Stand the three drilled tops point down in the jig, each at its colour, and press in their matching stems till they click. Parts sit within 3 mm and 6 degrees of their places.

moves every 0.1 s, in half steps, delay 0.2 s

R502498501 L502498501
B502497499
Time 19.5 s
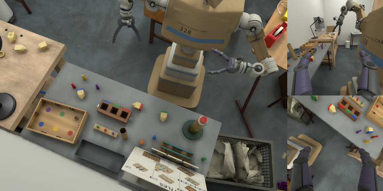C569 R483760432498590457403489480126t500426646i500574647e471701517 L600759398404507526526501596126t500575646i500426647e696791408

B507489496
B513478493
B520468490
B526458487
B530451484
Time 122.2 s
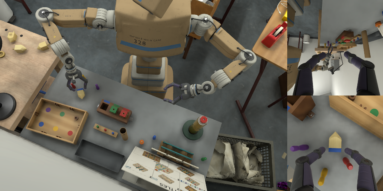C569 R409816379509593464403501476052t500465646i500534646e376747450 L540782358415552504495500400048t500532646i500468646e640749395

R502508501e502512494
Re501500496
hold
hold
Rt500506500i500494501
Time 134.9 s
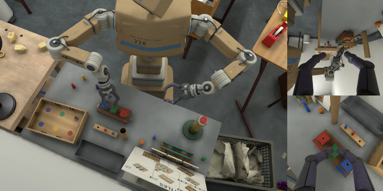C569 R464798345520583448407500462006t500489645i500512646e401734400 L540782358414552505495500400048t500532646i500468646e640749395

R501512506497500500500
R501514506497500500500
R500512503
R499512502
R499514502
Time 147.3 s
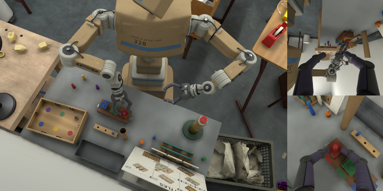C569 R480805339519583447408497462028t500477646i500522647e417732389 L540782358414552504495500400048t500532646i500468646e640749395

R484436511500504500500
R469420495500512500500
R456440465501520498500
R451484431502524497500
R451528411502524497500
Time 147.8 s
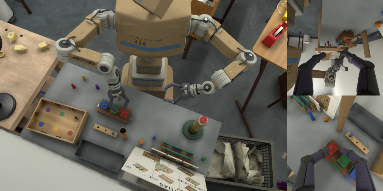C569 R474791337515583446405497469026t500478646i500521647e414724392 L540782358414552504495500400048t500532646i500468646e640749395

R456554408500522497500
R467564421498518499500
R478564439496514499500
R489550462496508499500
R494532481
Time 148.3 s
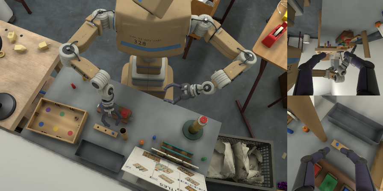C569 R465803316507583445401500486026t500478646i500521647e419733388 L540782358415552504495500400048t500532646i500468646e640749395

R498516493
hold
R500498503500500500500
hold
hold
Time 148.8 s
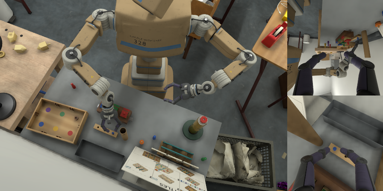C569 R464808313507583444401500487026t500478646i500521647e420736387 L540782358414552504495500400048t500532646i500468646e640749395

R501520498
R502542494
R502542494
R500528497
R499514502
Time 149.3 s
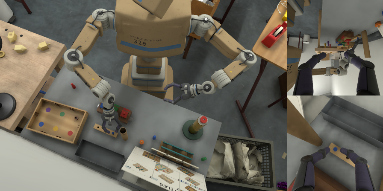C569 R464815312507583445401500487026t500478646i500521647e421740386 L540782358414552505495500400048t500532646i500468646e640749395

hold
hold
hold
Rt500505500i500495500
hold
Rt500505500i500494500
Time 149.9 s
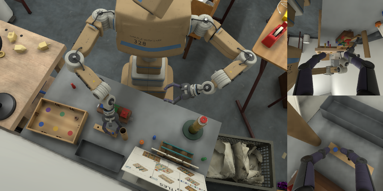C569 R464817312507583444401500487025t500479646i500521647e421742386 L540782358414552505495500400048t500532646i500468646e640749395

Rt500505500i500494500
Rt500505500i500494500
Rt500505500i500494500
Rt500505500i500494500
Rt500503498i500494497
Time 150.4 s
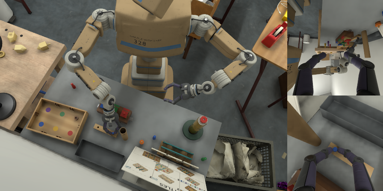C569 R464817312507583444401500487010t500487646i500513647e421742386 L540782358414552505495500400048t500532646i500468646e640749395

Rt500508496i500487494
Rt500512494i500480490
R500488503t500514494i500480490
R500472503t500514494i500479490
R497452508
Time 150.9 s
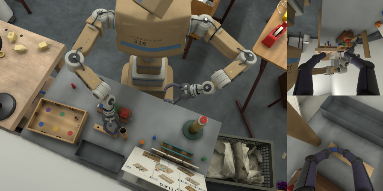C569 R464816312507583445401500487007t500488646i500511646e421741386 L540782358414552505495500400048t500532646i500468646e640749395

R494436518t500514493
R486430539i500478489e474454518
R477432565t500515493
R468444586501502498500
R465456598
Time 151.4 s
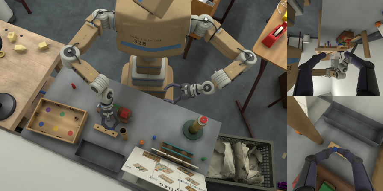C569 R462802319507583444401500487006t500488645i500511646e415732390 L540782358414552505495500400048t500532646i500468646e640749395

R462472601
R463482604502500501500
R464494595e455478547
R471504583e466480539
R480512560e478492526
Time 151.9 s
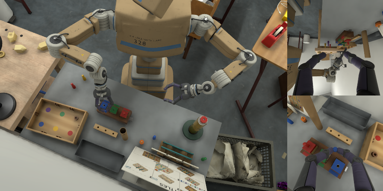C569 R453795344507582443401500488006t500488645i500511646e400726402 L540782358414552505495500400048t500532646i500468646e640749395

R489514532
R495510514
hold
hold
hold
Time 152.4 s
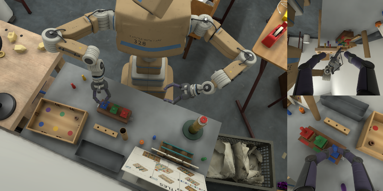C569 R450798352507583444401500488006t500488645i500511646e397726406 L540782358414552505495500400048t500532646i500468646e640749395

hold
R502504501502500504500
R503510502502500507500
R503512502501500506500
R502510504
R498512503498500499500
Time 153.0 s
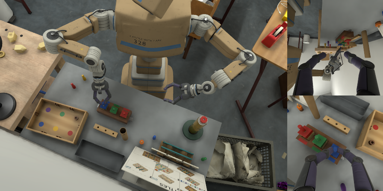C569 R450800351504584445401497488006t500488645i500511646e399726404 L540782358414552505495500400048t500532646i500468646e640749395

R495514504498500496500
R496510505499500494500
R496508505
hold
hold
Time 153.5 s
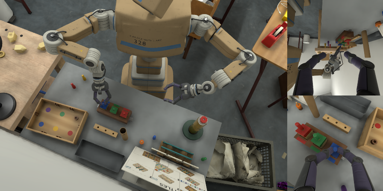C569 R450802352506583444401499488006t500489645i500511646e397729405 L540782358414552504495500400048t500532646i500468646e640749395

hold
Rt500521489i500468481
Rt500527485i500461474
R499504502501500498500t500527484i500461473
R498506503
R499510504
R499514504
R499516504
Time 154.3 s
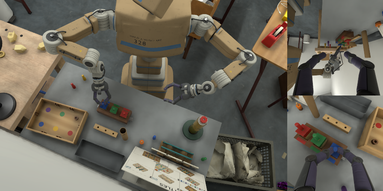C569 R450803352507583444401500488005t500490645i500511646e396729405 L540782358414552505495500400048t500532646i500468646e640749395

R498516503
Rt500521487i500467477
hold
R500504500
R500500500
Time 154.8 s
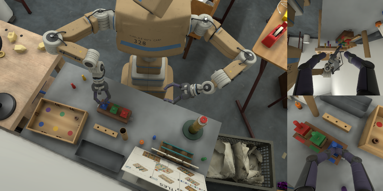C569 R449804352507583444401500488000t500494643i500506644e396730405 L540782358414552505495500400048t500532646i500468646e640749395

hold
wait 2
Rt500513492i500477485
Rt500498500i500497498
Rt500486503i500513503
Rt500484503i500517503
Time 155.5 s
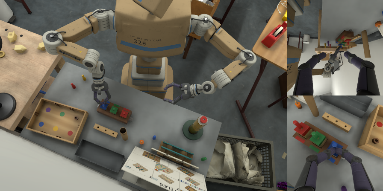C569 R449804352507583445401500488000t500493643i500506644e396730405 L540782358414552505495500400048t500532646i500468646e640749395

R502498501t500486503
Rt500494501i500508501
Rt500499500
R500492503t500501500
R498474509
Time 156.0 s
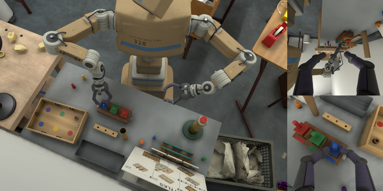C569 R449805352507583445401500488027t500477646i500521647e396730405 L540782358414552504495500400048t500532646i500468646e640749395

R499452519
R497424530e498438526
R497406535e500414540
R496396539e504406555
R496396539e504416562
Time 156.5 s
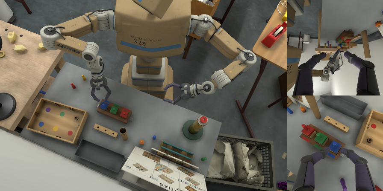C569 R449788358507583444401500488026t500478646i500521647e395719411 L540782358414552505495500400048t500532646i500468646e640749395

R497408535e501440556
R498428526
R501460516
R500482507
hold
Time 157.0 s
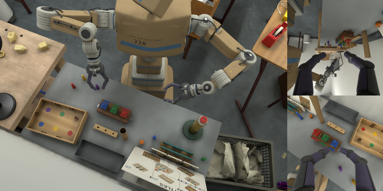C569 R448771364507583444401500488026t500479646i500521647e395705423 L540782358414552505495500400048t500532646i500468646e640749395

hold
R502512491498496499500t500505500i500495500
R503530482496490499500
R503550470496488499500t500505500i500495500
R506562462496486499500t500505500i500495500
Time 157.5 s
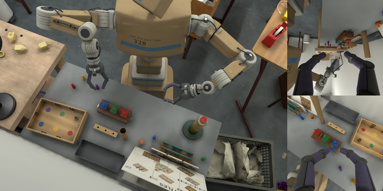C569 R448774362509582444401500485020t500482646i500518647e394708422 L540782358414552504495500400048t500532646i500468646e640749395

R505568459494486498500t500505500i500495500
R504570461493486500500t500505500i500495500
R504560468493488500500t500505500i500495500e491546481
R502550477494490498500t500505500i500495500e493536490
R502532487494494498500t500505500i500495500e495528494
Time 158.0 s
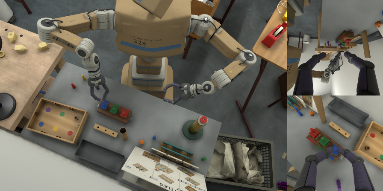C569 R450791352516580443404500474006t500489646i500512647e392721415 L540782358415552504495500400048t500532646i500468646e640749395

R501516496t500505500i500495500
R502504501t500501500i500499500
Rt500505498i500492497
R500498503500498500500t500510495i500484493
Rt500516492i500477488
